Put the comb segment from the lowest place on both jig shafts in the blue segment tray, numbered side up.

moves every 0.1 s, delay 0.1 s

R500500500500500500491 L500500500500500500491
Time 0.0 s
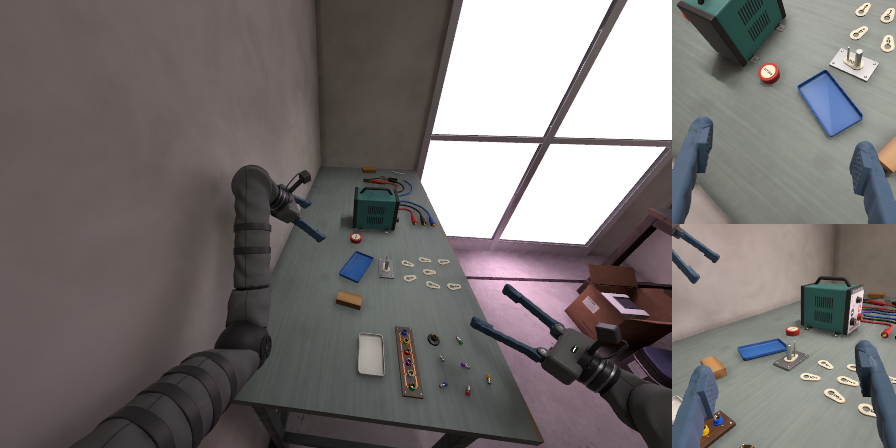C535 R598620334443507582581487557124e622623199 L487604397546573551539535415124e462611301

R501501505501503504500 L504502499500500499500
R503502512503507509483 L509505498500500498483
R503503521504511514500 L517509497500500497500
R501505529504514517474 L523512495500500496491
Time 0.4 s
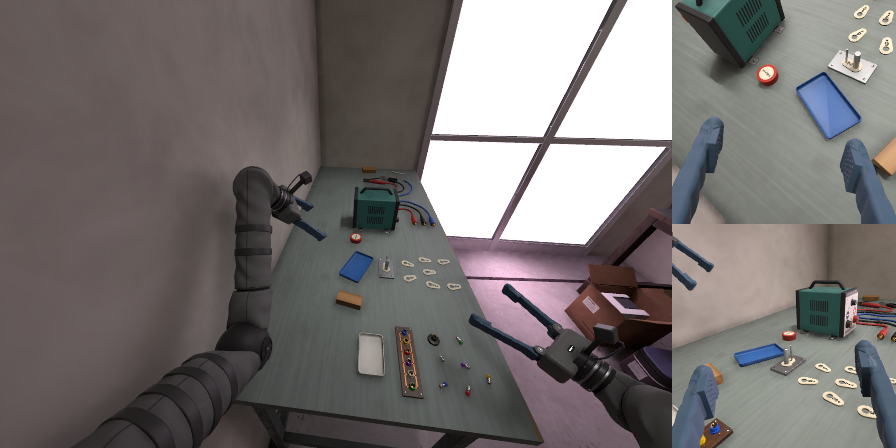C535 R599620338448501585585492552107e617627200 L490605397547572551540534415107e463612300

R497505534504515519500 L527514495500500495500
R493505535504516519491 L529515494500500495492
R491504535504517519500 L529515494499500494500
R490504535503517519492 L529515494499501494491e505512488
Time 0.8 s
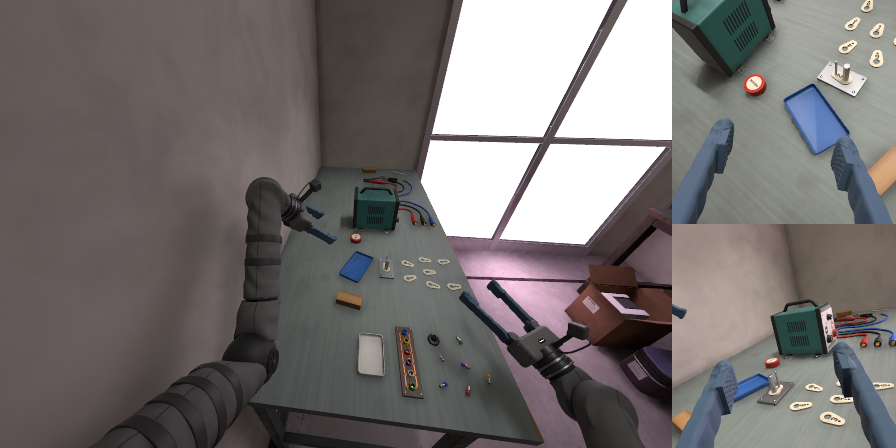C535 R598621348463489592592507538089e608635205 L498609395550570551541532415090e466615297

R488504535501517519500 L528515494500500494500e502512489
R486504534500517519491 L529516494500500494492e498513489
R486503532499517518500 L529515494500500495500e499512489
R486502530498516517500e535493523 L527515495500501495500
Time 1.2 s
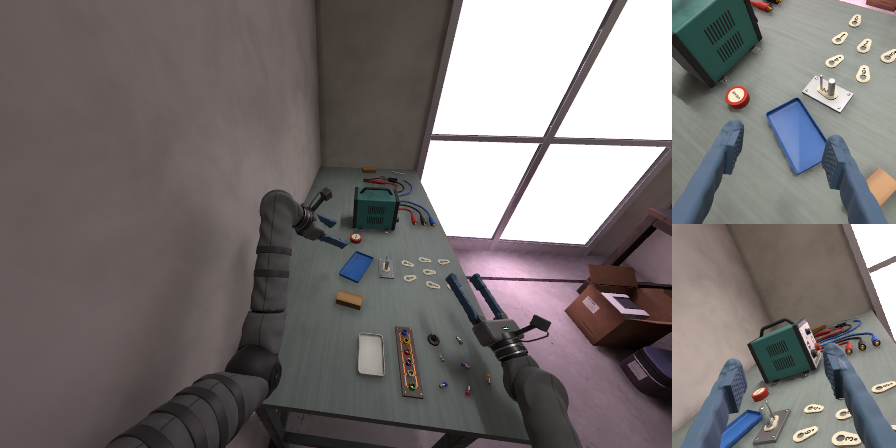C535 R593623359484481597594528520071e594643213 L508614394555567550543529415073e467619293

R486502529495515515491e557484531 L526514495500501495491
R486505528491515514500e559483541 L527515495500501494500e498510491
R486510529486514513492 L528515495500500494492e495510491
R484512531481511510500 L527516495500500494500e493510492
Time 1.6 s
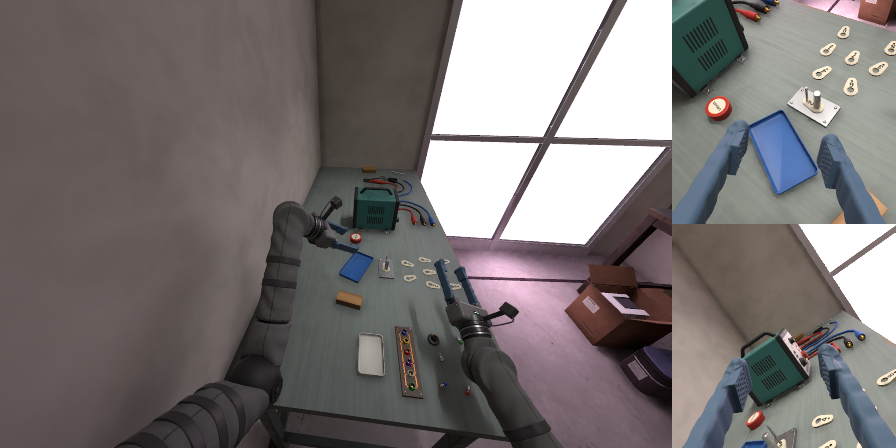C535 R587623371507488599588547499054e608640227 L518620392559563550545526414056e467623289

R483512531477507506491 L528517494500500494491e496509491
R481510531475503502500 L528517494500501494500e498508492
R479510530475500500491 L528517495500500494492e498507492
R479510529475497498500 L528517496499500494500e499506493
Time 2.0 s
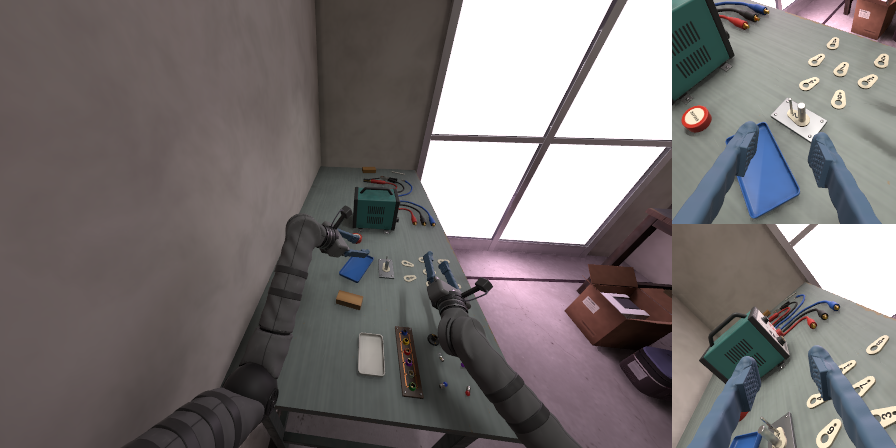C535 R582626380514510599586549483040e614637242 L526625391563560550546523414042e466625287

R479510529475495496492 L528517496499500494491e499506493
R479508529476494495500 L527518496500501494500e500505494
R479508529476493495500 L527518496500501494500e497506495
R478509528477492495500 L527519495500500494500e496505495
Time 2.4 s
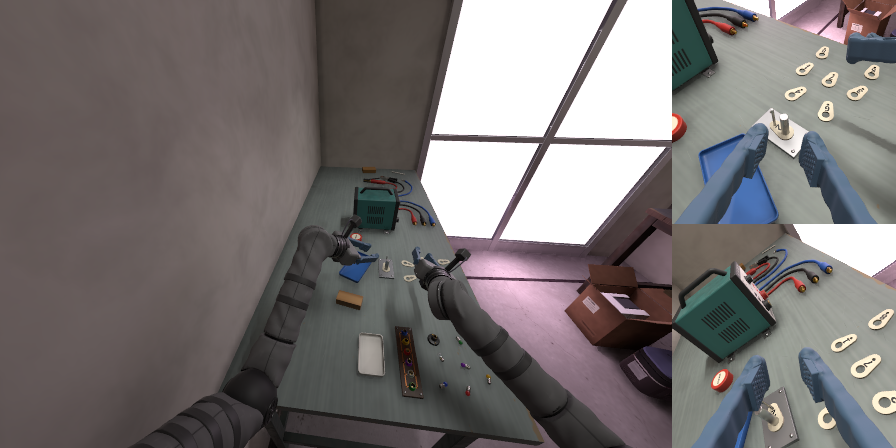C535 R574630391510539592589537475028e617628268 L537632389567555549547519414030e466627285

R479510528477492495500e484481553 L526519496500500494500
R479510528478492495500e462496546 L526520496500500494500
R478511528478491495500e447504543 L526520497500501494500e501502497
R477512527478491495500e443500543 L526521498500500494500e498501500
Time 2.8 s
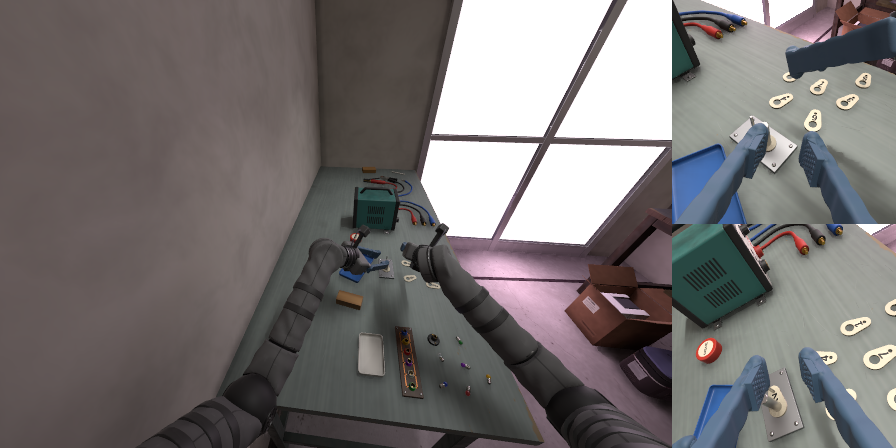C535 R567633399506558581593526475028e612624281 L545637388570551549548516414030e466628283

R478514526478491494500e449490544 L524522499500500494500
R478516524478491494500e455481545 L523523499500500494500
R480518522479491494500e460476542 L521523499500500494500e502498501
R483519518479491494500e464473539 L519522500500500495500e498497504
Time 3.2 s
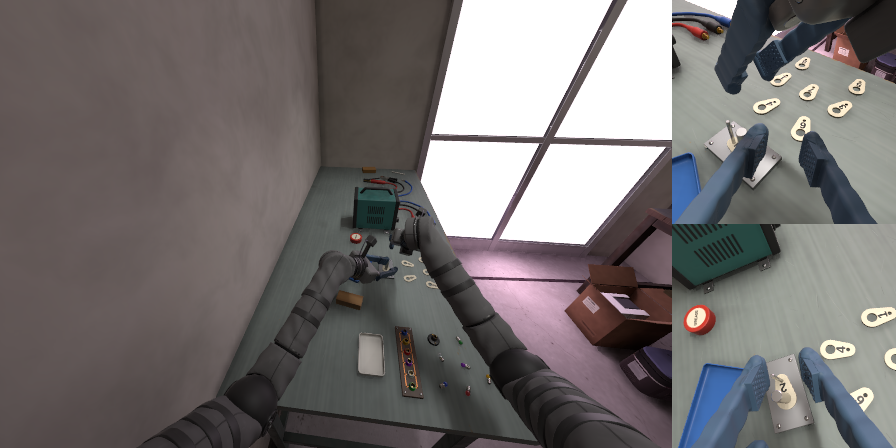C535 R560638408503577564597513480028e594622295 L553645388574546549549513414030e467628283

R487520513480492494500e468472534 L514520502500500496500
R492518508480492495500e473472530 L510516503500500496500
R496515503483494496500e478476523 L506513502
R498509500489496497500
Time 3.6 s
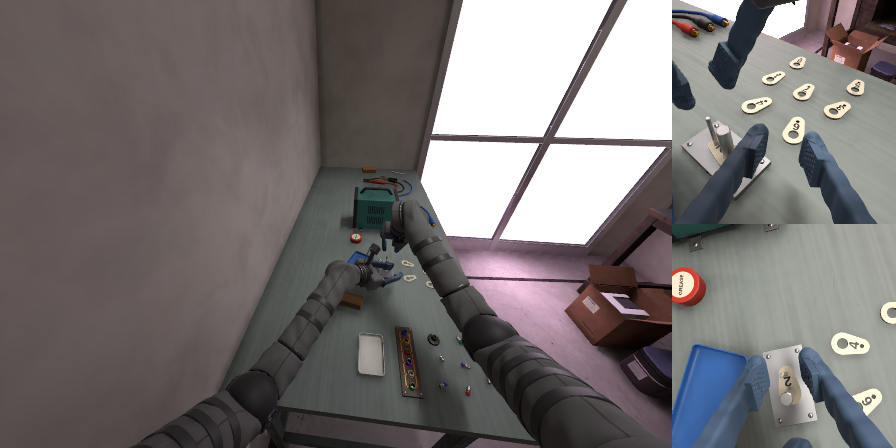C535 R556645412503589545599503488028e583613307 L558651389576543549549510414030e467627284

R499504499
hold
hold
R497516503501499500500e487508496 L499508507499500500500
R494531505e475515493 L498516513
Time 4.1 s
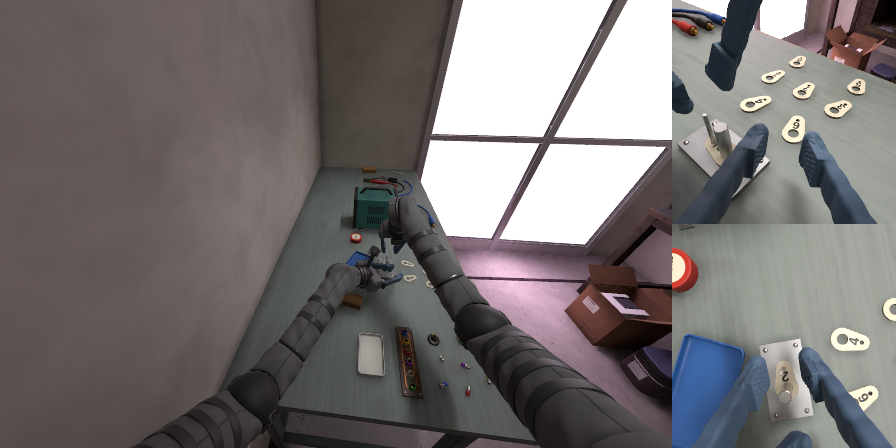C535 R555646412504592539599500490028e579609311 L558653389576542549550510414030e467627284

R494542504500498500500e469519490 L498522516
R496540502e472517490 L499521515
R499531501e479513491 L500516510
R500524500e485510493 L500510508
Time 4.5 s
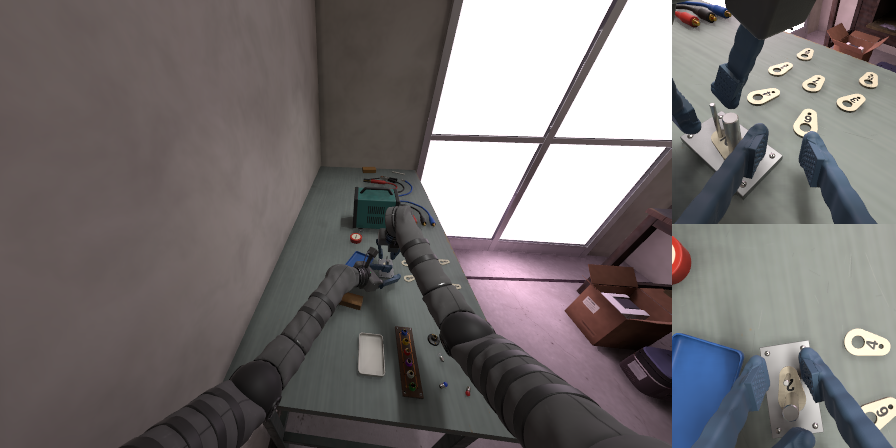C535 R554659413503592539600500492028e569615308 L558659394577542548549509414030e469622289

R500516500e489506495 L500506508
R500511500e491505496 L501503510
L501502509
hold
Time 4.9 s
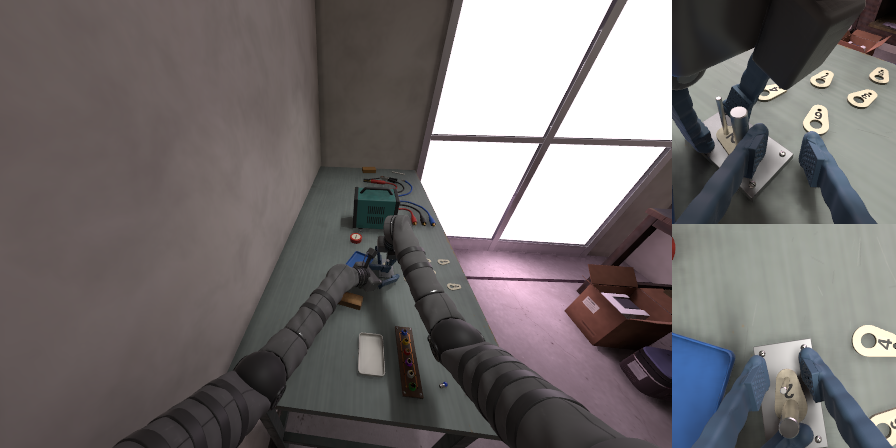C535 R554663414503592539600500492028e566616307 L558661397577542548549509414029e471619292

hold
R500504500
hold
hold
R500503500 L499505503502499500500
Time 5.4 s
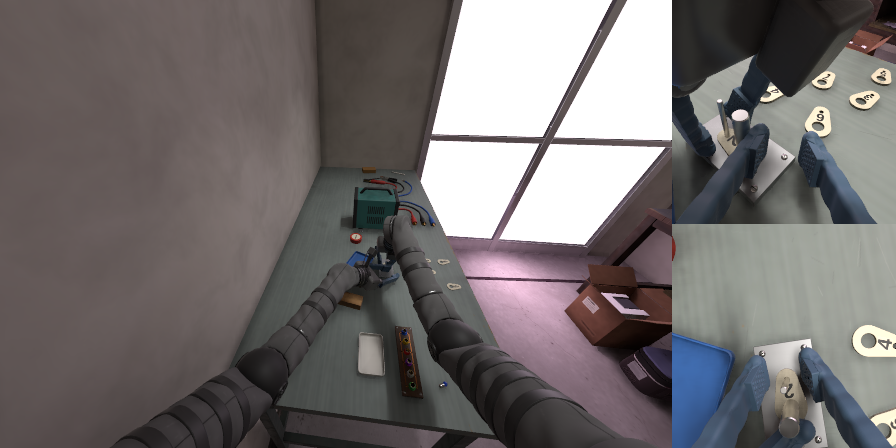C535 R554663414503592539600500492028e566616307 L558661397576542549549510414029e471619292

R500502500e495501499 L499507501504499500500
L499507500501500500500e495500502
L498506500495500500500e494495507
L498506499491500501500e495491511
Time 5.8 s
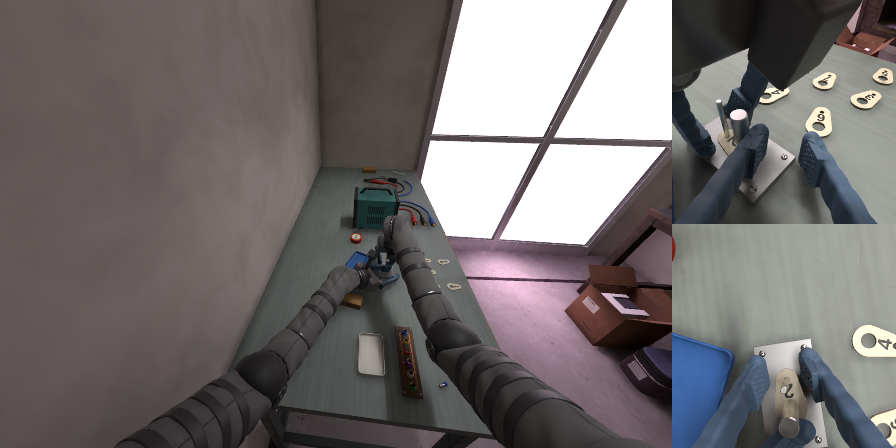C535 R554663414503592539600500492028e565616307 L558661397576540550550512414029e471620291

L497506499490500501500
R500502500500500500490
R500502500500500500490 L497506499495500501500
R500502500500500500490
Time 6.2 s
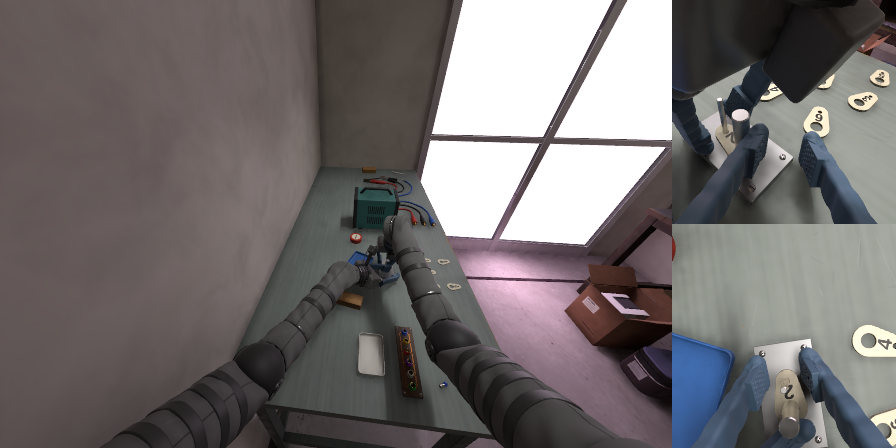C535 R554663414503592539600500492028e564616306 L558661397576545547550505413030e470618294

hold
hold
R499501500500500501492
hold
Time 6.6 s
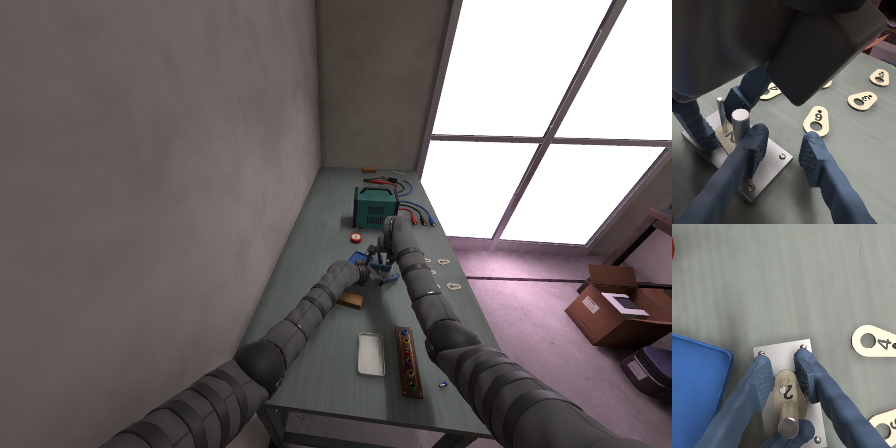C535 R554663413503592539600500492020e564617306 L558661396576545546550504413030e470618294

hold
hold
R499501500500500500504
hold
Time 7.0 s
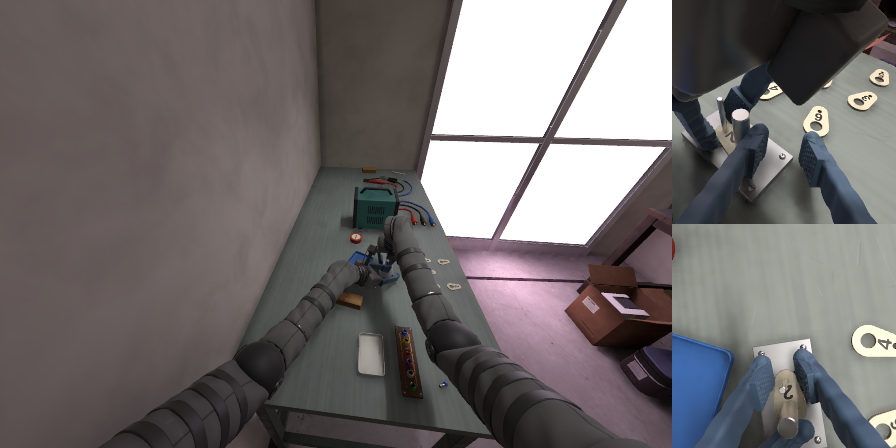C535 R554663413503592540600500492019e565617306 L558661396576545546550504413030e470618294

hold
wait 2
R499500500 L498502498501500500500
R500499501499500500500e494498502 L498497494504500500500
R500499501495500501500e490488509 L497492486505500500500
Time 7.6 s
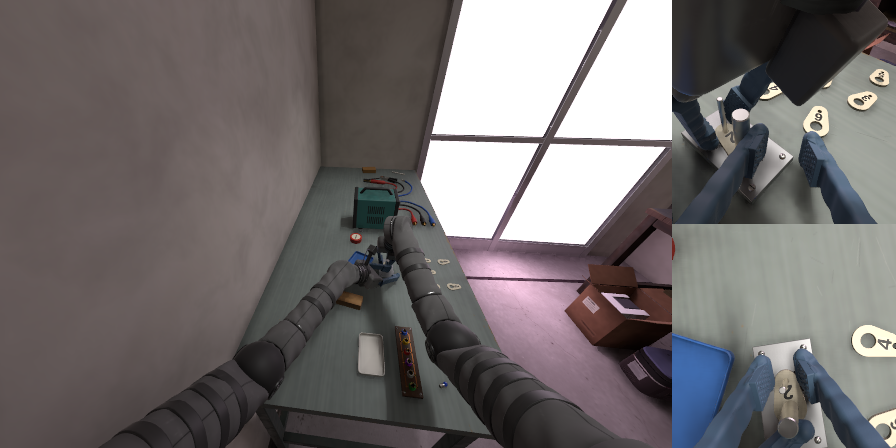C535 R554663413503592540600500492019e564617306 L558661396576545546550505413030e469619293

R500499501491500501500e487478516 L497488478504500499500
R500497500491500501500e489476517 L492487472
R500493500493500500500e491481513 L487487468501500499500
R500488500e494489507 L480486463
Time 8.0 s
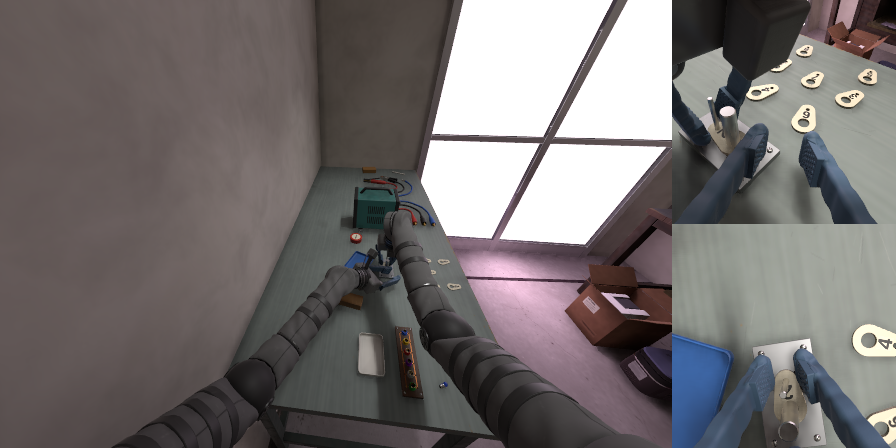C535 R554664413502595532600500492019e561611310 L557658390576543548550509414030e464626287

R500484500e494493504 L476485459
R500480500e494495503 L473483456
R500476500 L473483454
R500473500 L473482454e484524457
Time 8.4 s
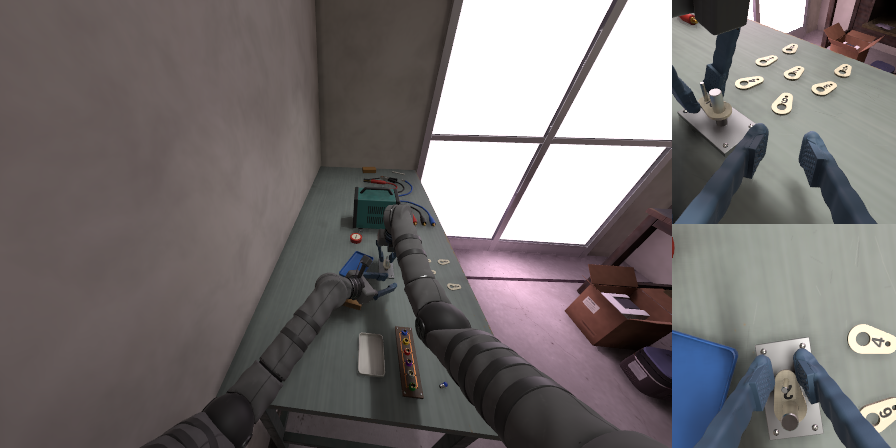C535 R554659413502596529600500492019e559609312 L550653377576542549550509414030e455636276

R498470500500501500500 L474483455e495523453
R492468500501505500500 L477485460e504519454
R481469500502509500500 L480488468e502513465
R463478500503513499500 L487492480
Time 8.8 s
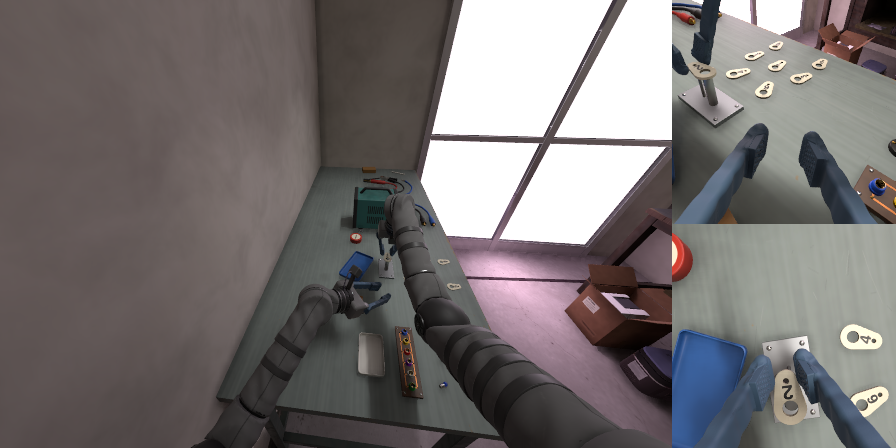C535 R553648413503595530599500489019e558606313 L540647361576542549550509414030e452645258

R447490499503516499500e467492499 L494496490
R439509499504518498500e460493496
R442524499504519498500e461494494
R456534499504517499500
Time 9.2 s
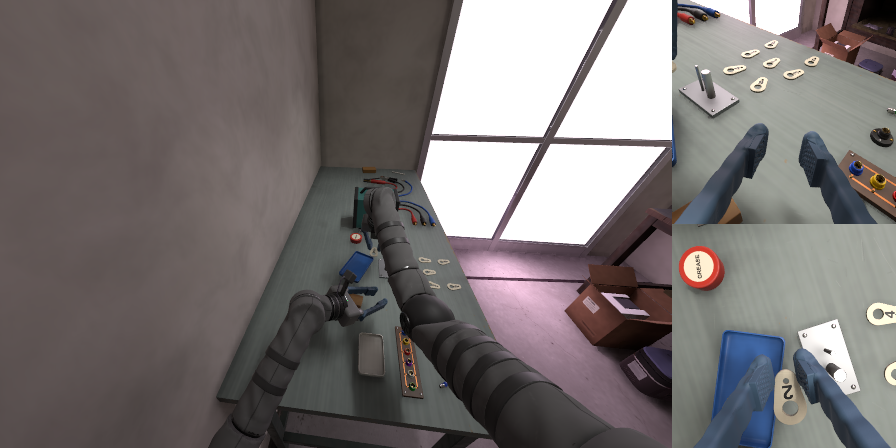C535 R536646413510594532596500471019e546604312 L538645357576542549550509414030e452646255

R471536500504514500500
R486526500
R494514500
R498504500501501500500
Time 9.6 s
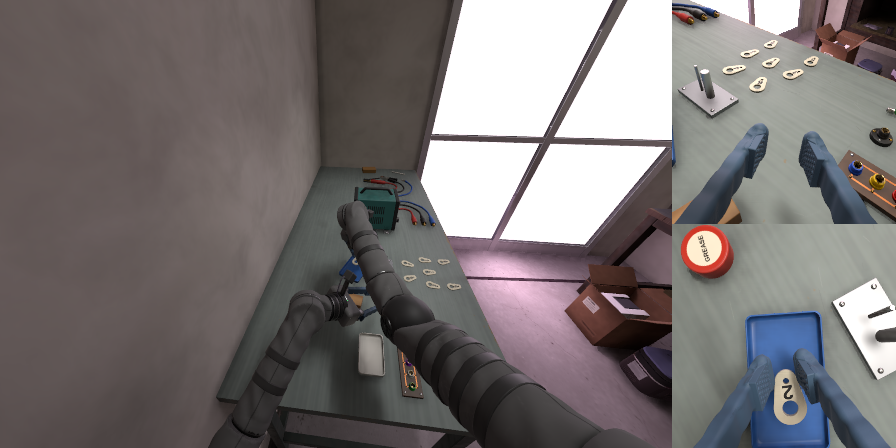C535 R526656412516593534590500457019e540603311 L538645357576542549550509414030e452646255

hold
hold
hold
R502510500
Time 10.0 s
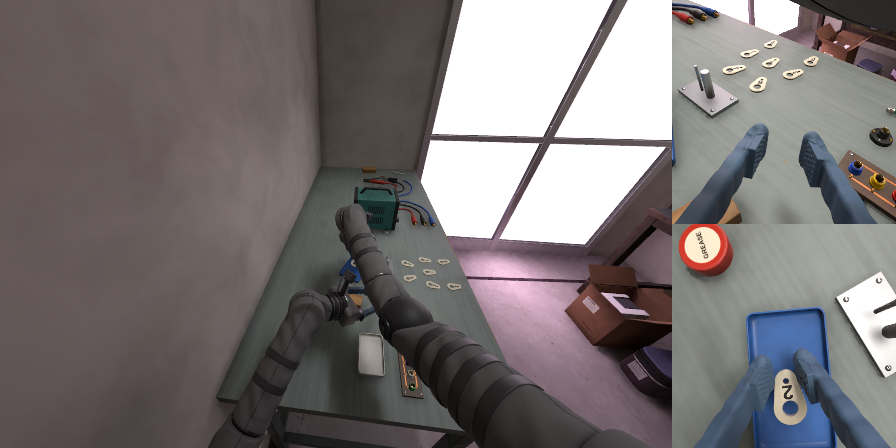C535 R526657412516593534590501456019e540603310 L538645357577542549550509414030e452646255

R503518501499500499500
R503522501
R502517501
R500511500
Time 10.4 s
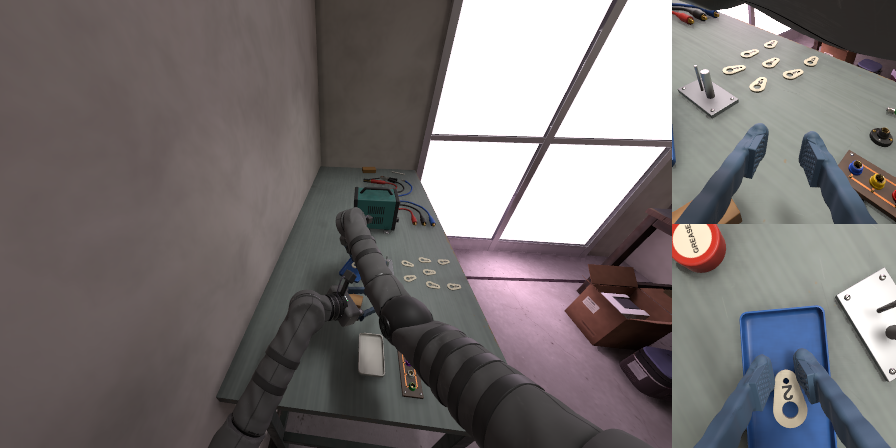C535 R527661413517593533590499456019e540603311 L538645357576542549550509414030e452646255

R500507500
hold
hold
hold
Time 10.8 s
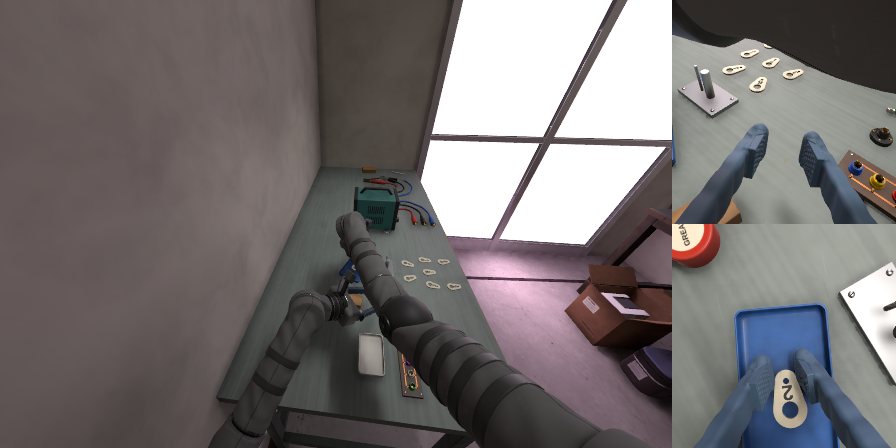C535 R527664413517593534590499456019e540603311 L538645357577542549550509414030e452646255

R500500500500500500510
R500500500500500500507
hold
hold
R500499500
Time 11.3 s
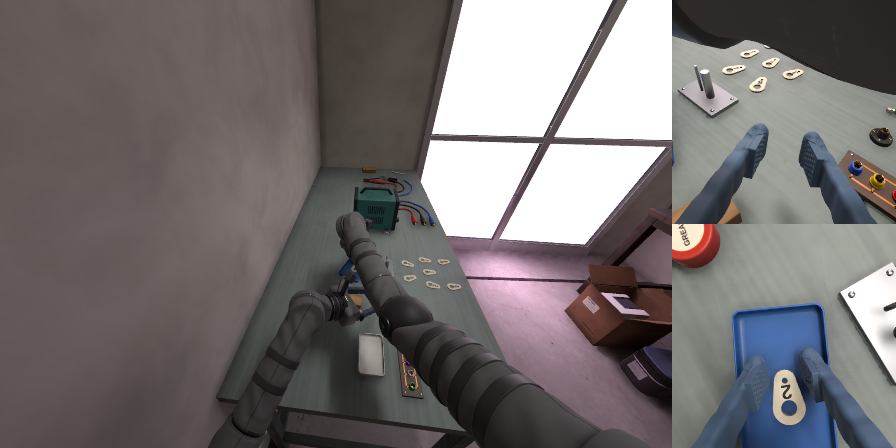C535 R527664413517593534590499456029e540603311 L538645357577542549550509414030e452646255

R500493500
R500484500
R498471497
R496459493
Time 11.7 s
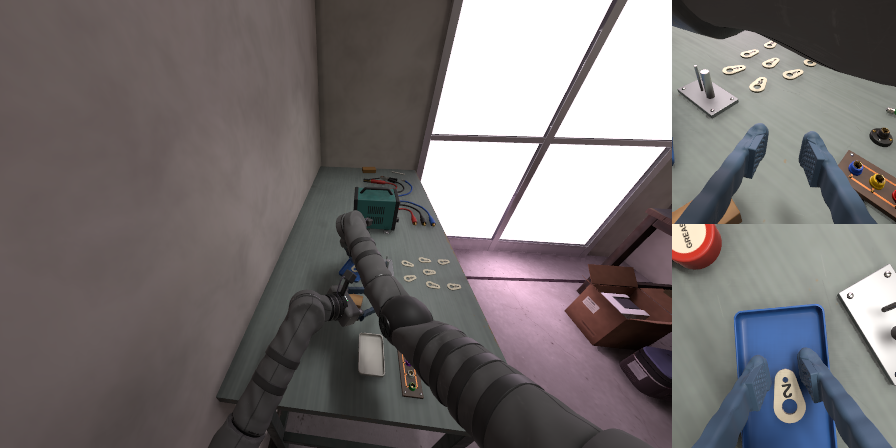C535 R527661413517593534590500456026e540603310 L538645357577542549550509414030e452646255

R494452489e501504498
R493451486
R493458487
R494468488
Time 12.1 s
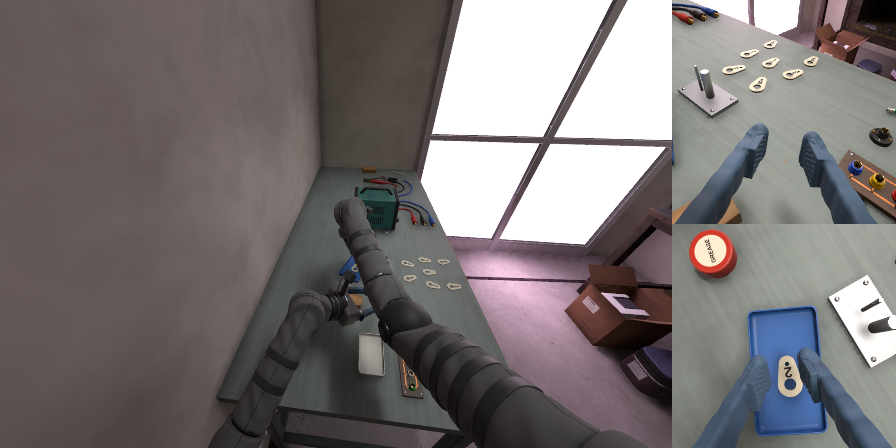C535 R525648410517592534590500457026e540605310 L538645357577542549550509414030e452646255

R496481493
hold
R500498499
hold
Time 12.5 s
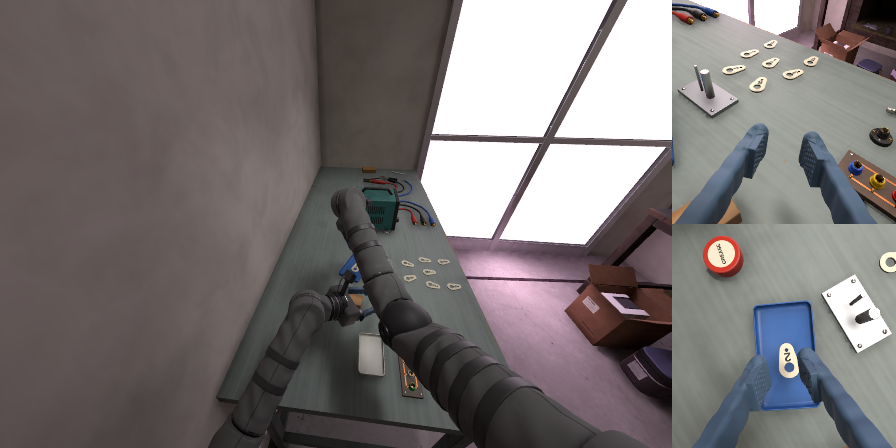C535 R524640407517593534590500456026e539605310 L538645357577542549550509414030e452646255

hold
hold
hold
hold
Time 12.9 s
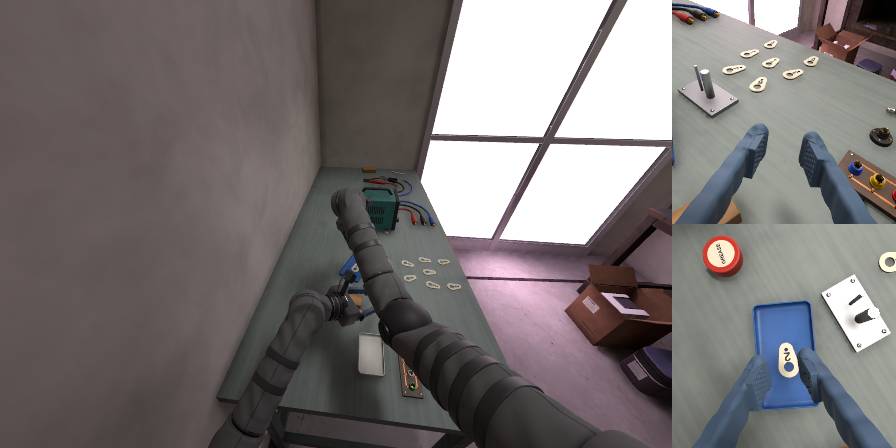C535 R524639407517593534590499456026e539604310 L538645357577542549550509414030e452646255

hold
hold
hold
hold
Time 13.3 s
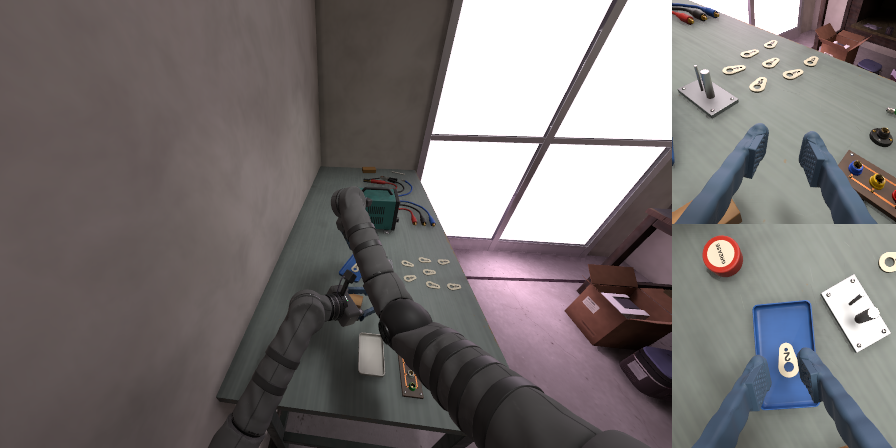C535 R524640407517593534590499456026e539604310 L538645357577542549550509414030e452646255

done
